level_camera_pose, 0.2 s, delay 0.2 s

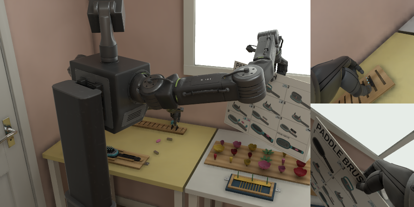R 456 476 1305, 0 100 0, 68 0 73, 0, tips 12 30 105, 16 42 105, 4 41 103, -11 38 102, -23 41 92. L 93 902 1779, 0 100 0, -40 0 -92, 22, tips 13 -15 104, 13 -63 105, 5 -36 63, -8 -34 56, -17 -33 50. Base. Camera 1758, -1 40 92, 100 4 0
R614619576500600500568500573000t500500500i500500500m500500500r500500500l500500500 L523725695500600500460500408022t500500500i500500500m500500500r500500500l500500500 B500500500

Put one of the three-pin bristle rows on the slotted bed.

R614619576501600500568500573000t500515494i500490496m500499499r501498499 L523731694500600500459500409022
